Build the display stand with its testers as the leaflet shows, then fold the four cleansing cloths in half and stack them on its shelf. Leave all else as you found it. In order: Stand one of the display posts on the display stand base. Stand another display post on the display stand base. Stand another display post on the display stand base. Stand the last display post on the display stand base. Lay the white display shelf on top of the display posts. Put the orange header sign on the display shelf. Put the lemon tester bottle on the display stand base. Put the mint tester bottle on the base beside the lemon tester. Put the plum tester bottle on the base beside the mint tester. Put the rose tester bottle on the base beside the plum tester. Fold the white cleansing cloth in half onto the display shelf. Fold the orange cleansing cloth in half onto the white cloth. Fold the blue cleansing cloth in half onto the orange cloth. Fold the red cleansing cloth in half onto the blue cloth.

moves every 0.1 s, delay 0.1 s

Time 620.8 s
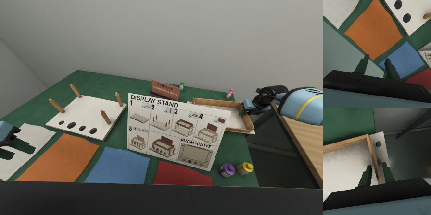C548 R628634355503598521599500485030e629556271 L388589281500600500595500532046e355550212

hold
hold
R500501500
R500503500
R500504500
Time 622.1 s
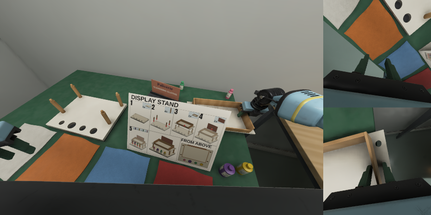C548 R628637355503598521599500486030e628557271 L388589281500600500595500532046e355549212

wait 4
R501499500500500500470
hold
hold
hold
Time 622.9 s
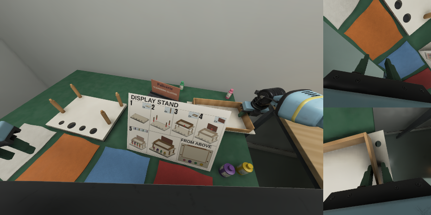C548 R628637355503598521599500485009e628557271 L388589281500600500595500532046e355550212

hold
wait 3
R500498500
R500495500
R500492500
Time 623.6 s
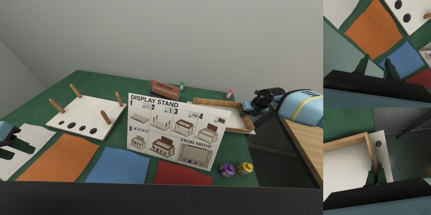C548 R628636355503598521599500486005e629557271 L388589281500600500595500532046e355549212

R499489500
R498488500
R498488500
R499487499
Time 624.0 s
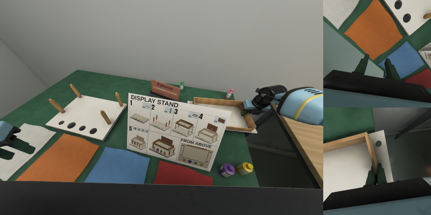C548 R629632355505598520599498486005e629555270 L388589281500600500595500532046e355549212

R499487500500500503500
R499490500
R499494499
R499496499
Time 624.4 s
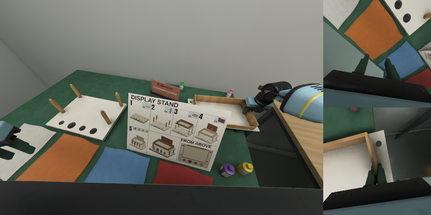C548 R629628355504598520599499486005e630553270 L388589281500600500595500532046e355549212

R499498500501500503500
hold
hold
hold
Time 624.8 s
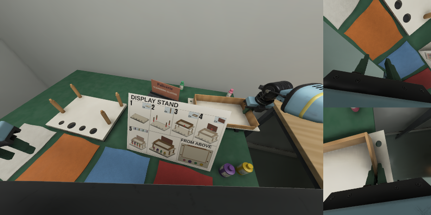C548 R629628355503598521599500486005e630553269 L388589281500600500595500532046e355549212

R499493499
R499488499
R499482500
R499478500
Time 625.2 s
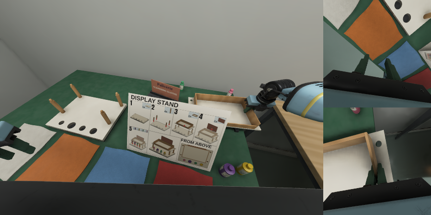C548 R629624355503598521599500486005e631552269 L388589281500600500595500532046e355549212

R499475500
R499475500
R499476499
R499476499
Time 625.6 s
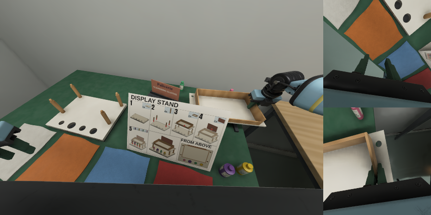C548 R629614355503598521599500486005e632548268 L388589281500600500595500532046e355549212

R499476500
R499476500
R499476500
R499476500
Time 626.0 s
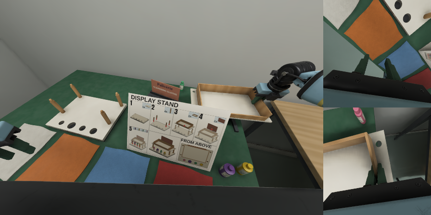C548 R629604355503598521599500486005e633545267 L388589281500600500595500532046e355549212

R499477500
R499476499
R499476499
R499476500
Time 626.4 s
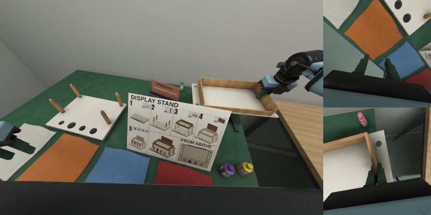C548 R628594355503598521599500486005e633542267 L388589281500600500595500532046e355549212

R499480500e499490502
R499486500
R499492500
hold
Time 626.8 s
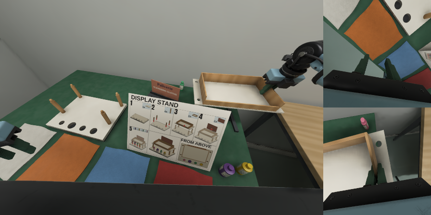C548 R629589356503598521599500485005e633539267 L388590281500600500595500532046e355550213

hold
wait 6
B500502500
B501504500
B501507499
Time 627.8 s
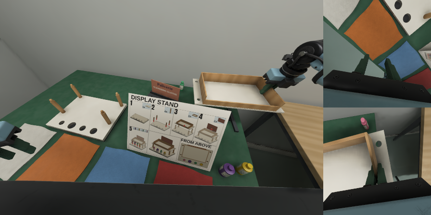C548 R628589356503598521599500485005e632539267 L388590281500600500595500532046e354550213

B502509499
B502511499
B503513499
B503515499
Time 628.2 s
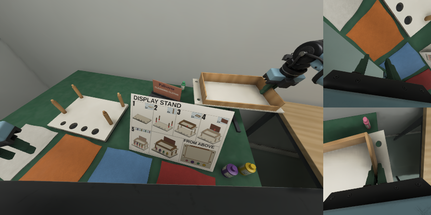C548 R628589356503598521599500485005e632539267 L388590281500600500595500532046e354550213

B503517499
B503519499
B504521499
B505523498
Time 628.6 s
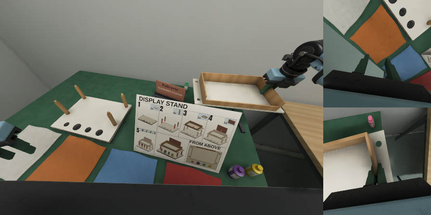C548 R628589356503598521599500485005e631539267 L388590281500600500595500532046e354550213

B505525498
R498499500 B505527498
B505528498
B505530498
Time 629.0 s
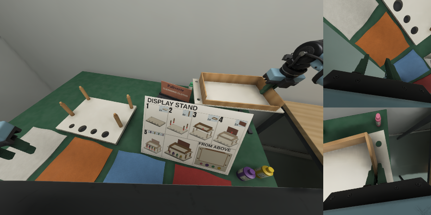C548 R628589356503598521599500485005e631539267 L388590281500600500595500532046e353550213

B506531498
B506533498
B507534497
B507535497
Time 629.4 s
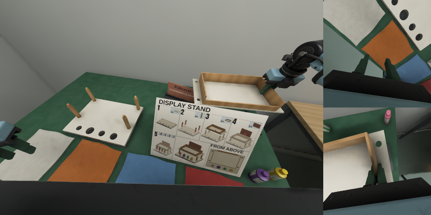C548 R628589355503598521599500485005e631539267 L388590281500600500595500532046e353550213

B507536497
B507537498
B507538498
B507539497
